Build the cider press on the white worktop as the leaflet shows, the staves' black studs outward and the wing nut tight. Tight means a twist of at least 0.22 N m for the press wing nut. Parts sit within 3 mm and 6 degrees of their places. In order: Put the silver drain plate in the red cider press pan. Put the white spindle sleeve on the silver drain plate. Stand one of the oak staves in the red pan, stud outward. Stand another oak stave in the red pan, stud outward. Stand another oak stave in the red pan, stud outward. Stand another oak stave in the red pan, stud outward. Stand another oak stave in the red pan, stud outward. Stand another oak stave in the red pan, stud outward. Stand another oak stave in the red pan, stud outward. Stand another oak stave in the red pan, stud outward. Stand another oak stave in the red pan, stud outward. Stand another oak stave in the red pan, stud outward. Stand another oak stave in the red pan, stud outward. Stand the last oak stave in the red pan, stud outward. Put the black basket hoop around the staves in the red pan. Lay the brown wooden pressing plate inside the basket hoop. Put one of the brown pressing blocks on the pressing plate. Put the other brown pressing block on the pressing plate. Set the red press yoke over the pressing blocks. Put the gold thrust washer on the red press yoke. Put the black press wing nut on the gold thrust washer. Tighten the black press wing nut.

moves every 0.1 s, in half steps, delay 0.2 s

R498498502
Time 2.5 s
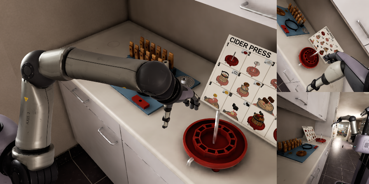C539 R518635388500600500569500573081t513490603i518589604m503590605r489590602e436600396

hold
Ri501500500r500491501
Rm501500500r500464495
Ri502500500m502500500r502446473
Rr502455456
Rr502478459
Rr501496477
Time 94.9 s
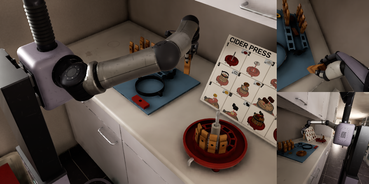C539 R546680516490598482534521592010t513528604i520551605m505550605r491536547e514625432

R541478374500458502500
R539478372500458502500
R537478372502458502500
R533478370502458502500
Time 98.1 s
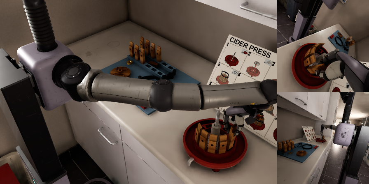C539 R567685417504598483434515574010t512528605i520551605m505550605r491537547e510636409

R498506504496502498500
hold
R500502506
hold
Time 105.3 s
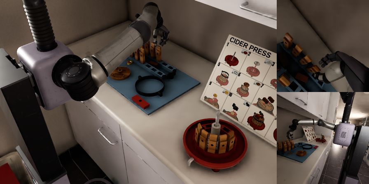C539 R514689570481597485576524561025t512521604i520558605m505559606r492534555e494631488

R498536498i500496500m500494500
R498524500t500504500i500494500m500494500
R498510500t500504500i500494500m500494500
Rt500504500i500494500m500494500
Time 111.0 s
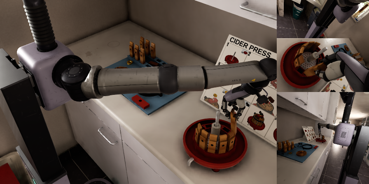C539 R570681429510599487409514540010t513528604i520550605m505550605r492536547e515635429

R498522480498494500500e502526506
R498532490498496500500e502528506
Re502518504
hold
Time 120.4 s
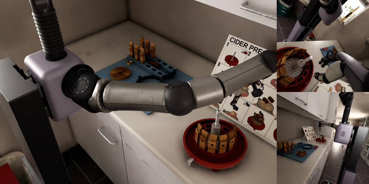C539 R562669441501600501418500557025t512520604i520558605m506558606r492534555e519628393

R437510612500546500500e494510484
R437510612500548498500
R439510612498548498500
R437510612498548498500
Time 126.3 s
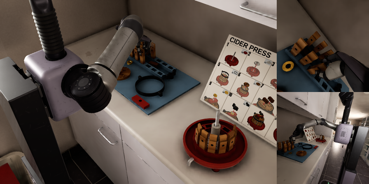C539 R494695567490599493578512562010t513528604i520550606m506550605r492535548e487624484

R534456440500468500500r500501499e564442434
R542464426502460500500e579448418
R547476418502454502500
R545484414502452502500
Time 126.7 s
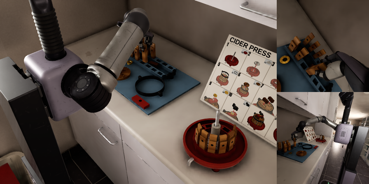C539 R499687559492599491567512574010t513528604i520550606m506550605r492536547e496614474

R545490414500452502500
R545492416500454500500
R545494416500454502500
R545496416502454502500e563522398
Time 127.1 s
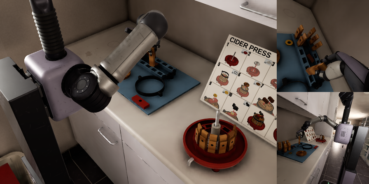C539 R507685544494599490542511590010t513528604i520550606m506550605r492536547e509610457

R545496416502452502500e559534396
R547496416500452500500e553544396
R547494416500452500500e543546402
R547496416500452502500
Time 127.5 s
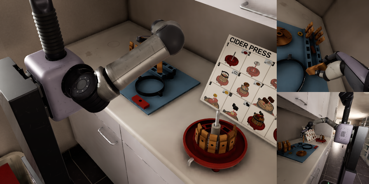C539 R517684527497599490511510599010t513528604i520550606m506550605r492536547e519614439

R547496418500452502500
R545496418500452502500
R545494418500452502500
R545494418500452502500
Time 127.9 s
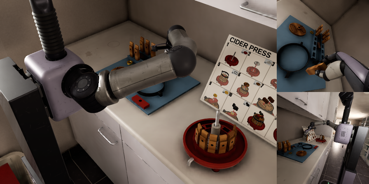C539 R525683514498599490486510599010t513528604i520550606m506550605r492536547e524622423

R547494416500452500500
R545496416500452500500
R547494418500452502500e500530462
R545496418500452502500
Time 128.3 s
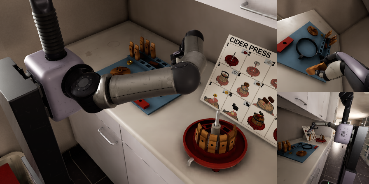C539 R533683499500600490458509590010t513528604i520550606m506550605r492536547e525628413

R547496418500452502500
R547496418500452500500
R545494418498452500500
R545494418498452502500
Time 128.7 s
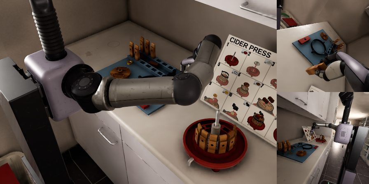C539 R542682484502600491434508574010t513528604i520550606m506550605r492536547e525632408

R545494416498452502500
R547494418498452502500
R547496418498454500500
R547496418498454500500
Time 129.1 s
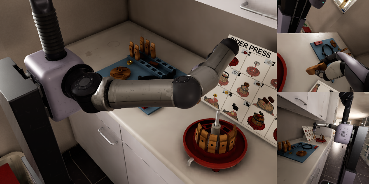C539 R550681469503600492415507552010t513528604i520550606m506550605r492536547e524632406

R547496416498452500500
R547494416496452500500
R547494418496452500500
R545494420496452500500
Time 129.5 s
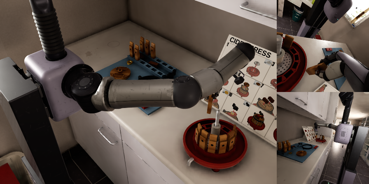C539 R559681454505600493403506525010t513528604i520550606m506550605r492536547e524632407

R545496418496452500500e502490516
R545496420496454500500e500482520
R538498430498460498500e500476518
R532502444498468498500e500482518
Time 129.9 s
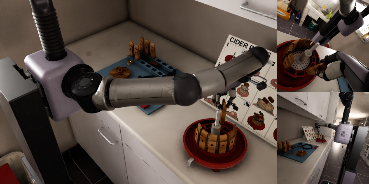C539 R567680440506600493400506497010t513528604i520550606m506550605r492536547e525631410

R520516466498478498500e500492514
R510530482e502502512
R502528496e502508506
R498516500e500502502
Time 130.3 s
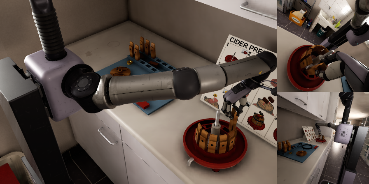C539 R572683432507600494402506482010t513528604i520550606m506550605r492536547e525629412

Re500502498
Rt500511497i500495498
hold
hold
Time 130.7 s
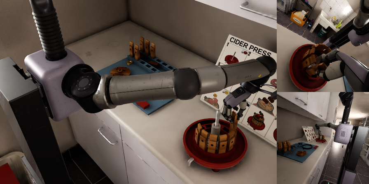C539 R572685432507600493402506481010t513528605i520550605m506550605r492536547e525630412

hold
hold
hold
R496496502
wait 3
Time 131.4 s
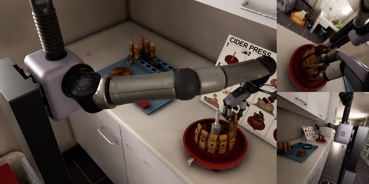C539 R572685432507600493402506481010t512527605i520550605m506550605r492536547e525630412

R496498500500502494500
R496500502502502490500
hold
R496502502500502496500
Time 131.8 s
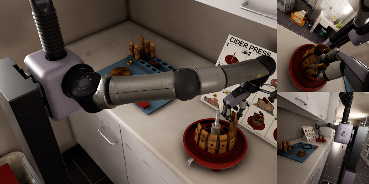C539 R572685432510599494402509482010t512527605i520550605m506550605r492536547e525629410

R496502502
R496504502
R496502502
R496502504
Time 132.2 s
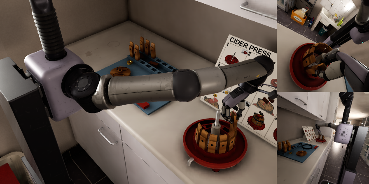C539 R571686432512599494402510483010t512527605i520550605m506550605r492536547e524629410

hold
R496502504502500500500
R498504496508500500500
R500504490512500502500
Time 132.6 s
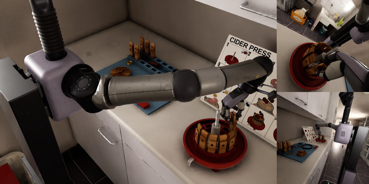C539 R571687433512599494402510483010t512527605i520550605m506550605r492536547e525629410

R500502490512500500500
R498500494506500500500
hold
Rt502511497i499497499
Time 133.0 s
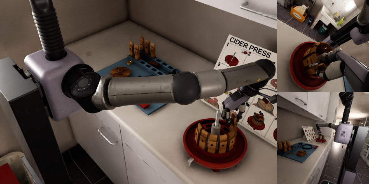C539 R572688431511599500402511484010t512527605i520550605m506550605r492536547e524630407

hold
R498500500
R498508498504500500500
R498516498506500502500
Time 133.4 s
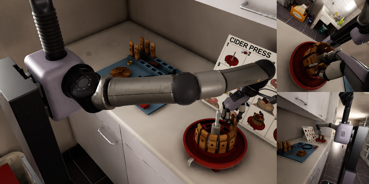C539 R571688431511599500402511484010t513528605i520551605m506550605r492536547e524630407

R498522498
R498522498t500508497m499495498
R498516500t500503499i500499499m500498499
R498510500t500499500i500501500m500501500
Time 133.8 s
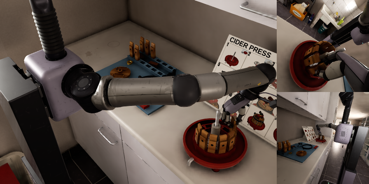C539 R572692431510599502402510484010t513528605i520551605m506550605r492536547e524631407

Rt500498500i500502500m500502500
Rt500497500i500504500m500503500
Rt500496500i500505500m500504500
Rt500494500i500506500m500507500r500499504
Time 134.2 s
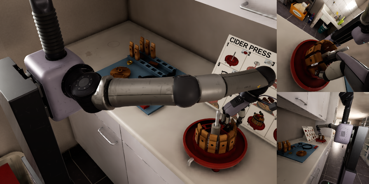C539 R572693431510599502402510484015t513525605i520553605m506552605r492536547e524632407

hold
Rt500497500r500499504
Rr500499505
hold
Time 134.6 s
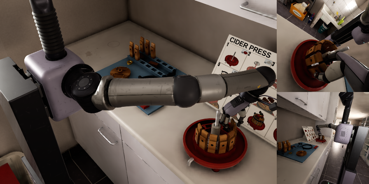C539 R572693431510599502402510484026t513520605i520558605m506558605r492535551e524632407

Rr500499504e498510494
R496498502
R496486500
R498464500
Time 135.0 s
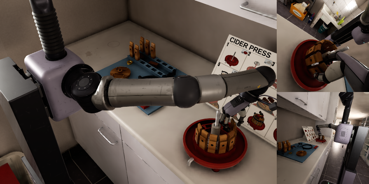C539 R572693431510599502402510484027t513520605i520559605m506559605r492534555e524633407

R496436506500502498500
R490412514500508498500
R482408528500514498500e492472492
R472422542500524500500
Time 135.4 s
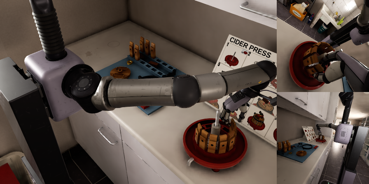C539 R571684432511599502402511485027t513520605i520559605m506559605r492533556e524629406

R466448558500532500500
R458474570500540500500
R454490578500544498500
R451500580500546498500
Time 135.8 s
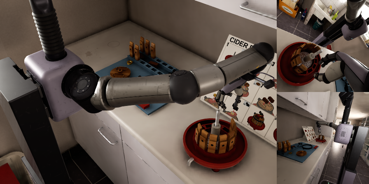C539 R566673441512599500401512503027t513520605i520559605m506559605r492533556e522626404

R451502582500546498500
R451504582500548498500
R451504584500548498500
R451504582500548498500e500500498
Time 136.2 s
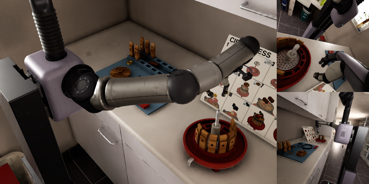C539 R558673455513599496406513530027t513520605i520559605m506559605r492533556e522625403

R451504582500546498500
R453504582500546498500
R453504582500546498500
R453504584500548498500
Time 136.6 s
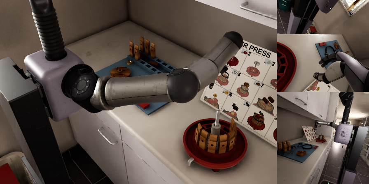C539 R550674469512599491418515556027t513520605i520559605m506559605r492533556e522624404

R451504584500546498500
R451504582500546498500
R451504582500546500500
R453504582500548500500
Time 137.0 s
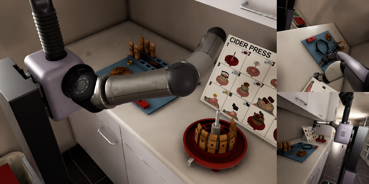C539 R542675484510599487438517576027t513520605i520559605m506559605r492533556e522620408

R453504582498548500500e498476544
R453504582498546498500e496474550
R453504582498546498500
R453504582498546498500
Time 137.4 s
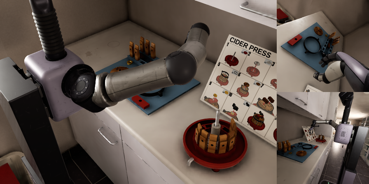C539 R533676500506598483465518592027t513520605i520559605m506559605r492533556e521616416

R453504580498546500500
R453504580498546500500
R453502582500548500500
R453502582500548500500
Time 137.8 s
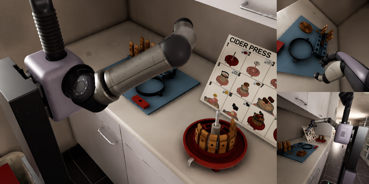C539 R526677512502598480489520597027t513520605i520559605m506559605r492533556e518609428

R451502582498548500500e455466588
R451504580498546500500
R453504580498546500500
R453504580498546500500
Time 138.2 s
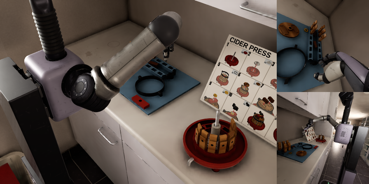C539 R518678526496598479517521596027t513520605i520559605m506559605r492533556e511602444

R453504582498546500500
R453504580498546500500
R453506580500546500500
R453508580500548500500e441528580
